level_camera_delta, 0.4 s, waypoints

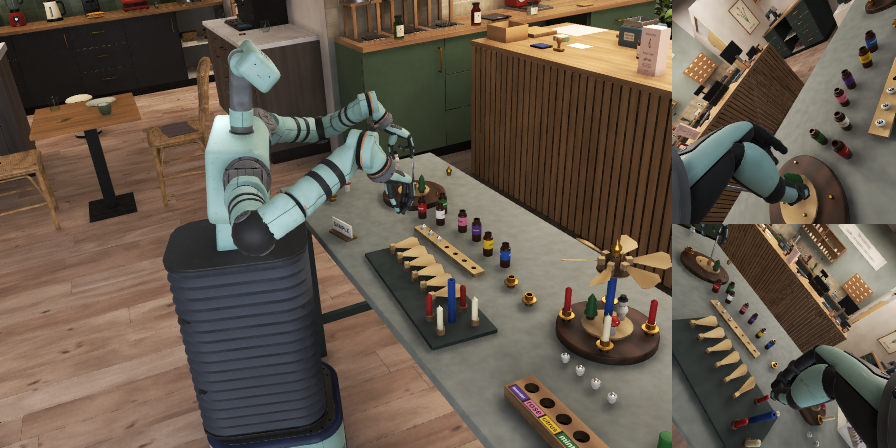R 89 625 1283, 0 100 0, 87 0 50, 0, tips 12 36 104, 18 44 105, 3 41 105. L 146 726 1878, 0 100 0, -100 0 -2, 30, tips 13 -11 105, 13 -70 107, 5 -36 70. Base. Camera 928, -4 45 89, 100 10 0

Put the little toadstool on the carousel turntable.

R500500500t500504499i500498499m500499499 L500500500500500500550t500521498i505481497m498449536 B500500500
